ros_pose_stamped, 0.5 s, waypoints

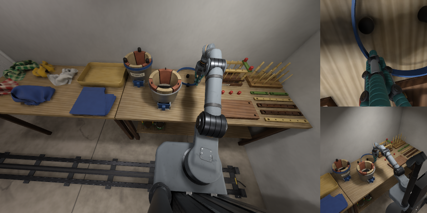R 714 -109 37, 0 0 -100, 87 49 0, 10. Base. Camera 10 173 725, 54 3 -84, 6 -100 0
pose: {position: {x: 0.7144, y: -0.1089, z: 0.0366}, orientation: {x: 0.503, y: 0.865, z: -0.001, w: 0.000}}
gripper: {position: 0.0101}
base: {forward: 0.0000, left: 0.0000, turn_left: 0.000}

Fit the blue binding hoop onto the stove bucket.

pose: {position: {x: 0.6913, y: -0.0817, z: 0.1881}, orientation: {x: 0.523, y: 0.852, z: 0.005, w: 0.002}}
gripper: {position: 0.0000}
base: {forward: 0.0000, left: 0.0002, turn_left: 0.000}
